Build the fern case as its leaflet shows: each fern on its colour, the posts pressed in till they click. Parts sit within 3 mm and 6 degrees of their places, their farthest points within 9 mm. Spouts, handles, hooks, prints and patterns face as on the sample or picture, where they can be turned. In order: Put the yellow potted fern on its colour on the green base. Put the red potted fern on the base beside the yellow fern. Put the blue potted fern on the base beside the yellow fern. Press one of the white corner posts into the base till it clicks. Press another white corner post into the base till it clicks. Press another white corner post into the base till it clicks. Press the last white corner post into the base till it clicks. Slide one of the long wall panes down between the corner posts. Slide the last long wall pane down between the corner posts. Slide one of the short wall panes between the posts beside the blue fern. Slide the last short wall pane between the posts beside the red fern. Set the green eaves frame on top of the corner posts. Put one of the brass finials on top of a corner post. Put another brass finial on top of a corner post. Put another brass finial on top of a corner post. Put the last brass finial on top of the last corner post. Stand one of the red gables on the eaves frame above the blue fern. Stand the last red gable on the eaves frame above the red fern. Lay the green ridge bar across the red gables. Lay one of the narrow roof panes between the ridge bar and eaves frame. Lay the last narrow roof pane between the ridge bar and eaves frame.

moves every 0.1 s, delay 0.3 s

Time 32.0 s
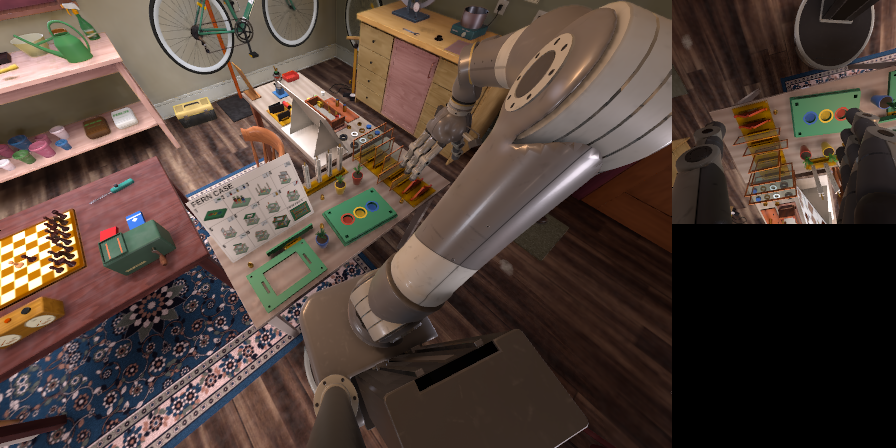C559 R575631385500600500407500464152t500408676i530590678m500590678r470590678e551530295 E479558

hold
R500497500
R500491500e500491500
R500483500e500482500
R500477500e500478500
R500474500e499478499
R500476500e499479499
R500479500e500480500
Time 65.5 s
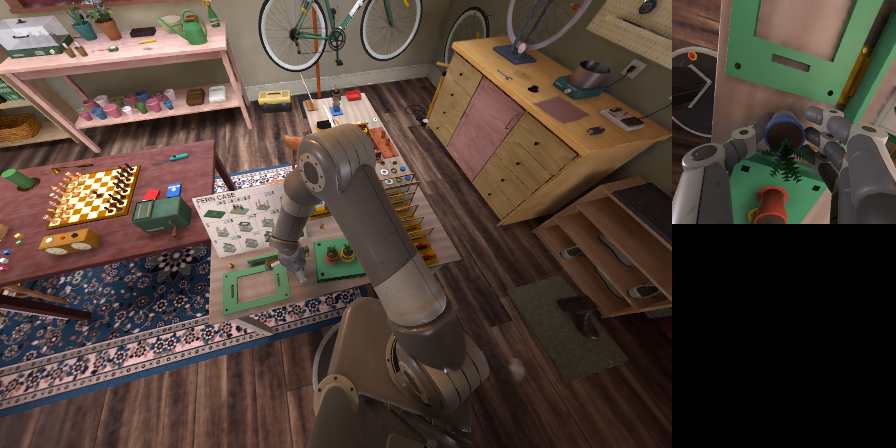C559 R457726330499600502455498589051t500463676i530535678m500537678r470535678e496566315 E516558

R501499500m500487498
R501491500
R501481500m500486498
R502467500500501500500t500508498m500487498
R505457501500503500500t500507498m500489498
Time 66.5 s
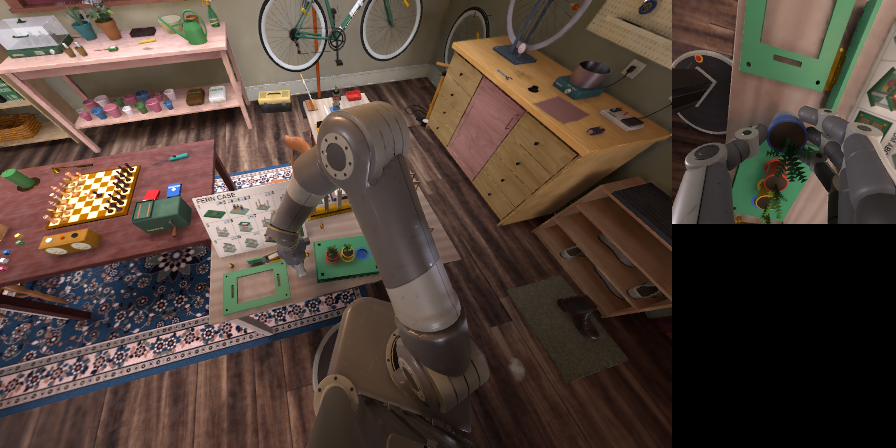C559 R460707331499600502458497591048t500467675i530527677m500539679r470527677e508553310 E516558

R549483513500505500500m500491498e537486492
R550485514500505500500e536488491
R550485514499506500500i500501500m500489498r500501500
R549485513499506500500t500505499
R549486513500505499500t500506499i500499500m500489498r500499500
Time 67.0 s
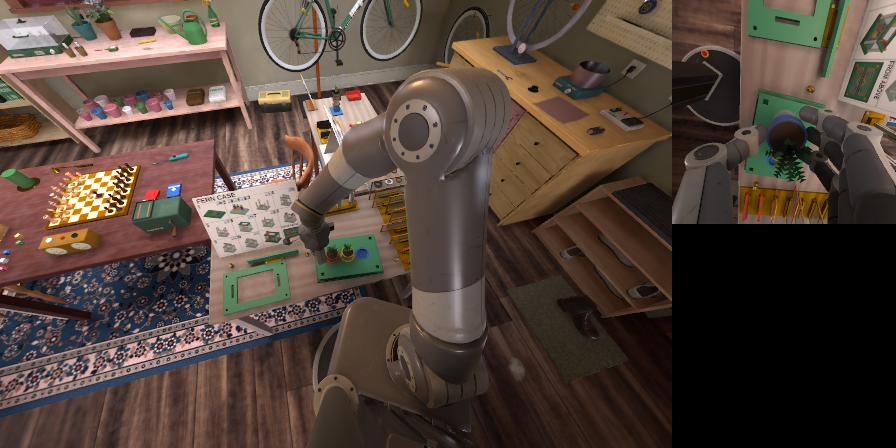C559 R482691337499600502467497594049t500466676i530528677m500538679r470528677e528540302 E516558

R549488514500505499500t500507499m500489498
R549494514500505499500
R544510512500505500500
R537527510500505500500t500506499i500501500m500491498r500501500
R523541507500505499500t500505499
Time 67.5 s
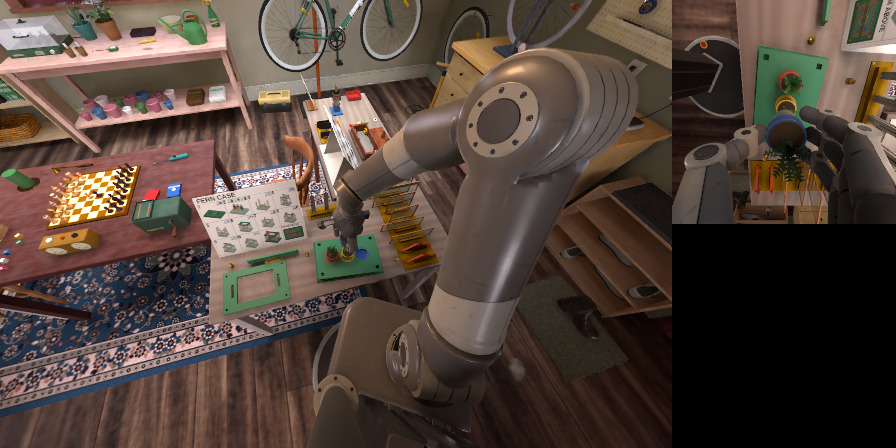C559 R509683344499600502477498597049t500466676i530528677m500538679r470528677e544535295 E516558

R509548504500504499500t500504499
R501549501i500501500m500492499r500501500
R500545500
R500533500t500505499m500490498
R499520499t500506499m500489498r500499500
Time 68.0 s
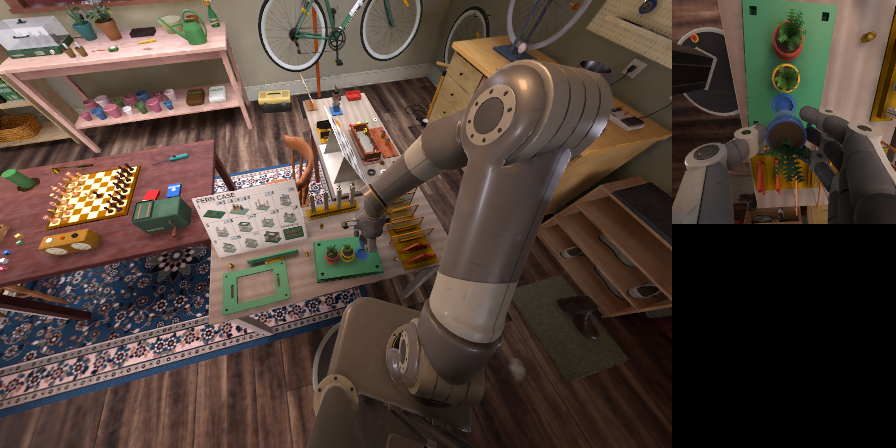C559 R526699349499600501486499599049t500465676i530529677m500538679r470529677e549543307 E516558

R499509499i500499500
R499503500
Rm500490498
Rm500491498
hold
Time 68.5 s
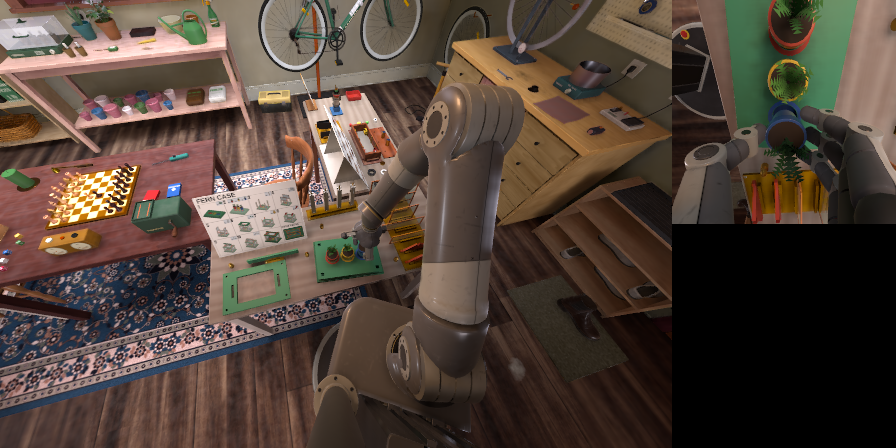C559 R526715349499600502486498599049t500465676i530529678m500537679r470529677e543553319 E516558

Rt500505499i500501500m500492498r500501500
R500500500
hold
Rm500490498
R500503499t500506499i500499500
R499507499r500499500
R499508500501500500500
R500507500
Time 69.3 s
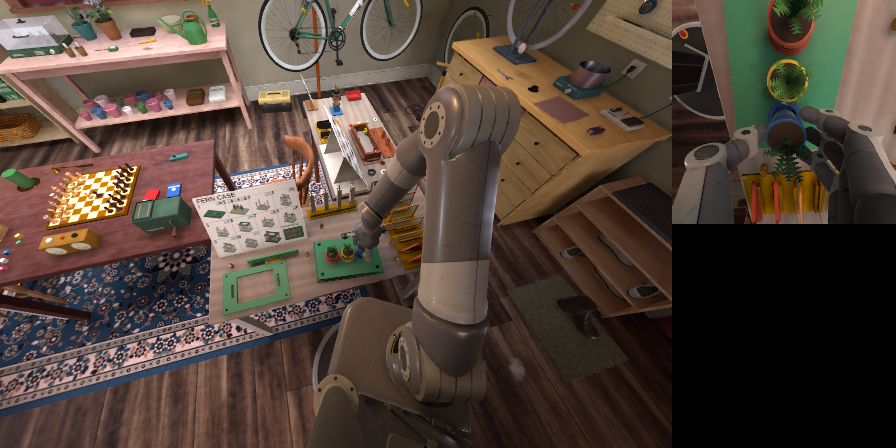C559 R526715349500600502486498599049t500465676i530529678m500537679r470529678e542553319 E516558

R500506499
R500506500m500491499
R500506500i500501500r500501500
R500506500t500505499
Rm500492498
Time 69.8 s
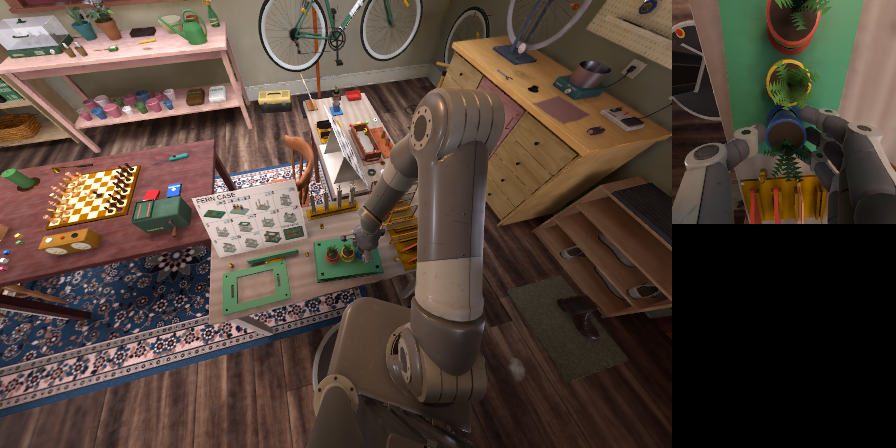C559 R526719349500600503486497599049t500465676i530528677m500537679r470528677e540556321 E516558

Rt500504499
Rm500491498
Rt500505499m500490498
Rt500504499m500492499
R500501500t500502500m500498500
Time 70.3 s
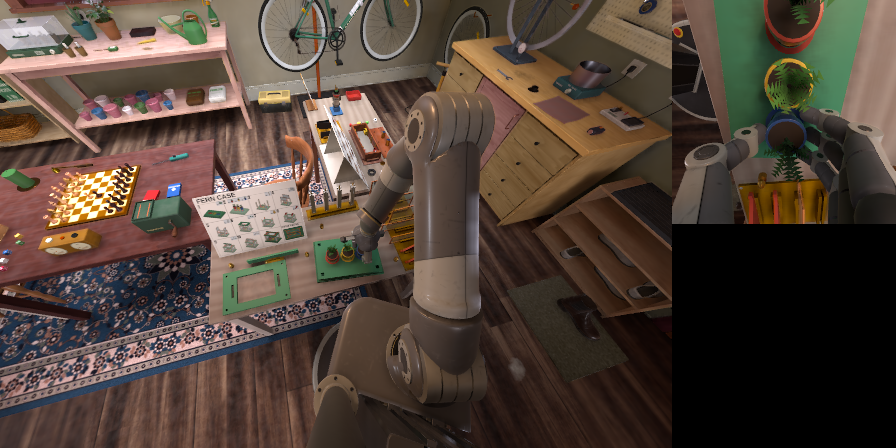C559 R526722349500600503486497599049t500465676i530529678m500537679r470529678e538557323 E516558

Rt500499500i500501500m500501500r500501500
R500501500t500498500i500502500m500502500r500502500
R500501500t500496500i500504500m500503500r500504500
Rt500495500i500505500m500504500r500505500
R500498500t500490499i500512500m500509499r500512500
R500491499i500511500m500505499r500511500
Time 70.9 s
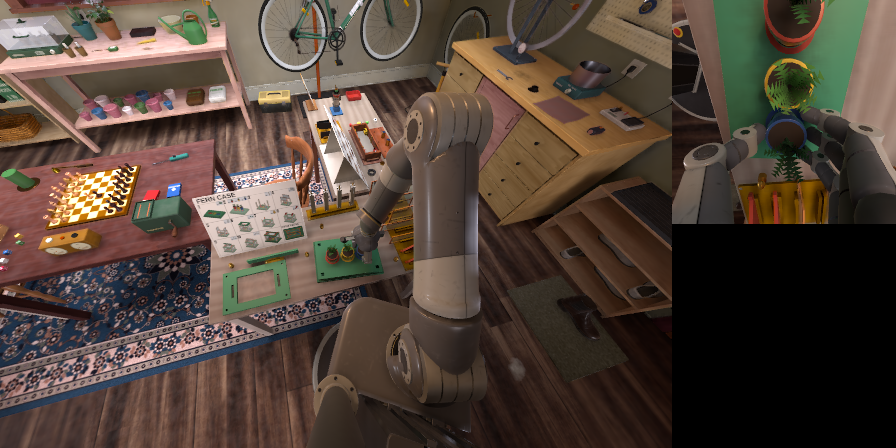C559 R526722349500600503486497599053t500463676i530530678m500539679r470530678e538558323 E516558

R500485499m500501499
R500483500t500498500
R501485501
R500491500
hold
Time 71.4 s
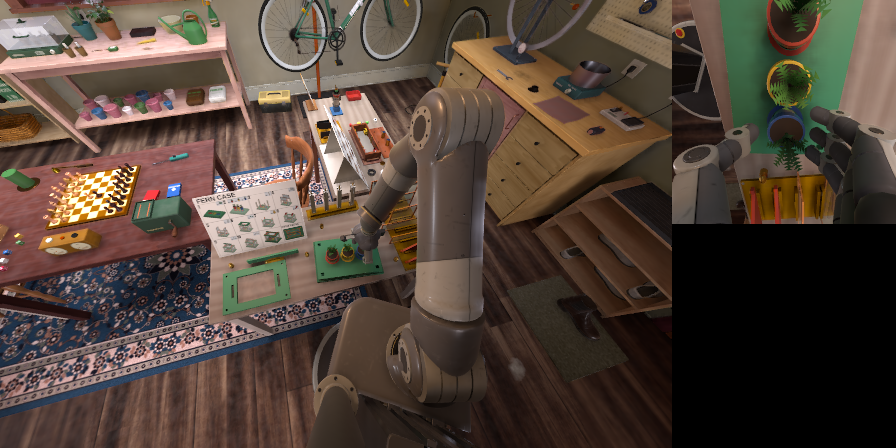C559 R526718349500600503486497599068t500454676i530543678m500545678r470543678e539555321 E516558

hold
hold
Rt500498501i500505501m500502501r500505501
Rt500487504i500522502m500513503r500522502
Rt500470504i500547499m500529503r500547499
Rt500460500i500564486m500533501r500564486
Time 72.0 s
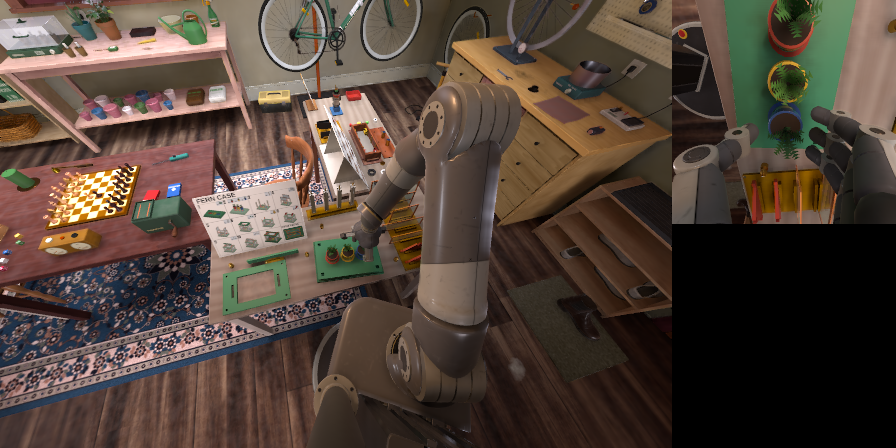C559 R526715348500600503486497599068t500453676i530544678m500545678r470544678e541552318 E516558

Rt500467497i500550482m500531497r500550482
Rt500481496i500532481r500532481
Rt500492497i500515488r500515488
Ri500509493m500503499r500509493
hold
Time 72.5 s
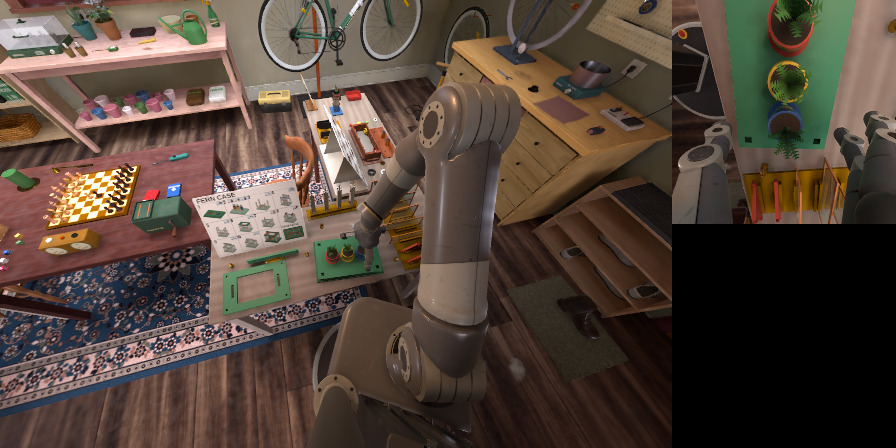C559 R526715349500600503486497599150t500412678i530613666m500585680r470612666e541552318 E516558

R500496500
R500488501
R498477504
R494468510500499500500
R487466520499498500500t500508500m500492500
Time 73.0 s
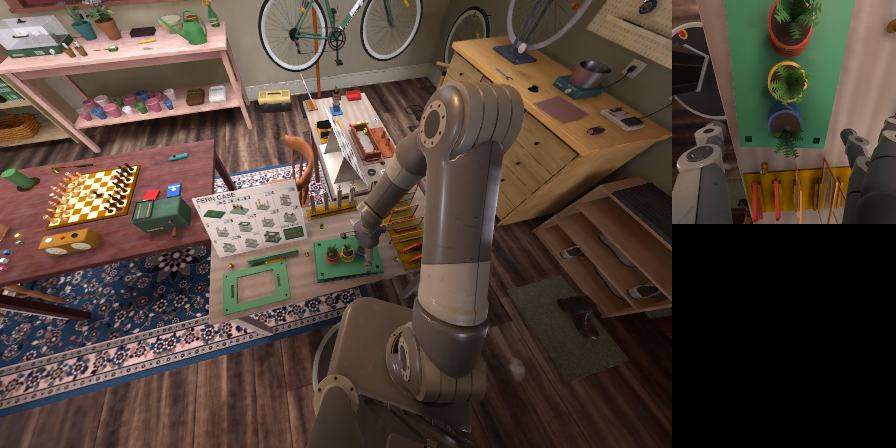C559 R526713348500600503486497599152t500408676i530625657m500590678r470625657e542552317 E516558

R480471530499498500500t500512500m500488500e510497496
R476478537499498500500m500489499e504504504
R475482539500498500500t500508499m500490499
R474484539t500507499m500489500
R473484540500498500500t500507499m500488500
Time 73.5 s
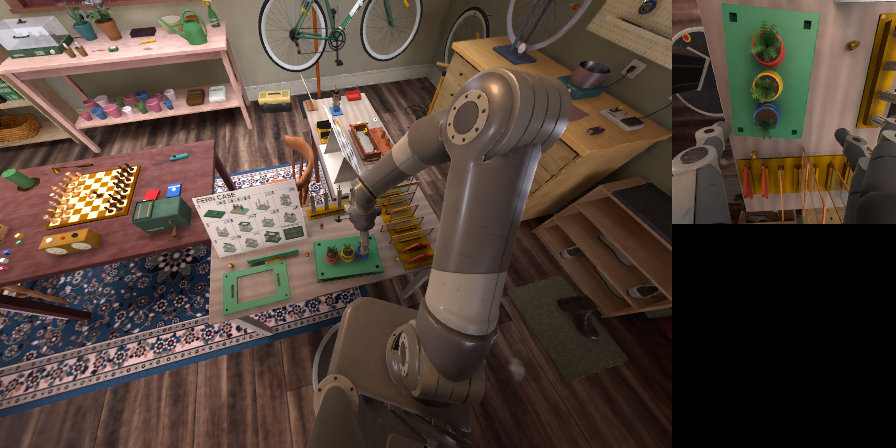C559 R519697359500600502483498599139t500417677i530625657m500580679r470625657e547545311 E516558

R474484540t500507499m500488500
R474484540500498501500t500507500m500488500
R474483539t500508500m500488500
R474483539501498500500t500509500m500488500
R474484540t500509500m500488500
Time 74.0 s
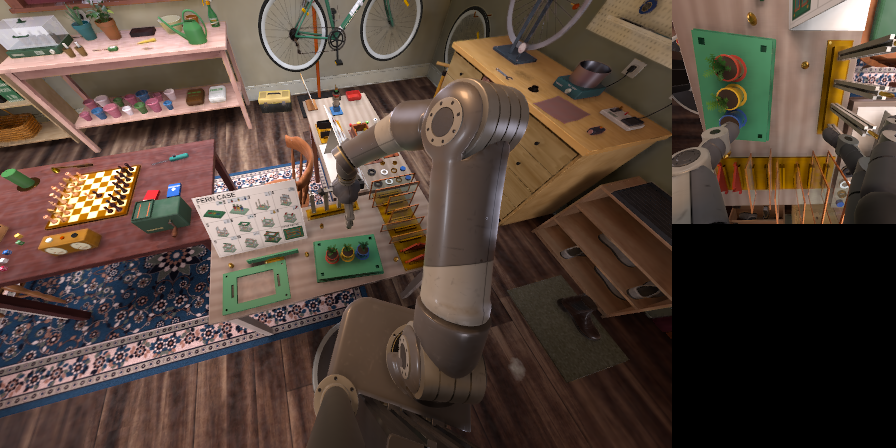C559 R504688381500600501480499598111t500428676i530625657m500562678r470625657e543551317 E516558

R474485540501498500500t500509500m500488500
R476492537t500510500m500488500
R480505531500499500500t500510500m500488500
R486514522500499500500t500510500m500488500
R493516511501499500500t500510500m500488500
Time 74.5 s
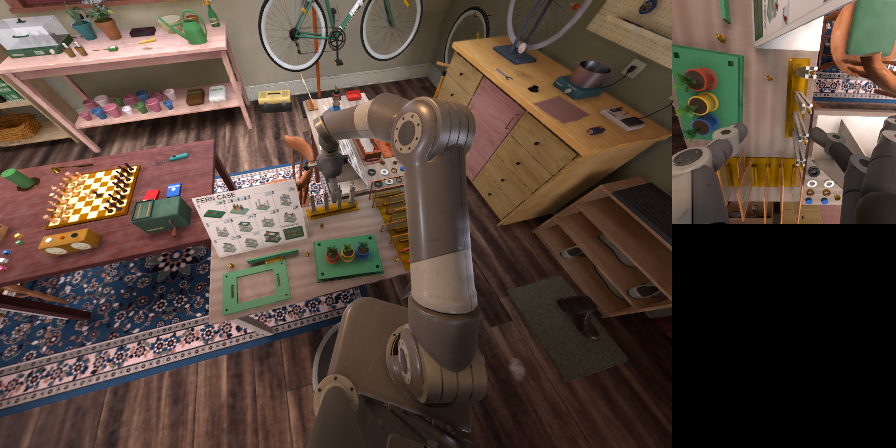C559 R490679403499600501477499597081t500439676i530625657m500544678r470625657e535562326 E516558

R499511503t500512500m500490500
R501505499t500512500m500495500
Rt500512500m500497500
Rt500512500
R500500500t500513500
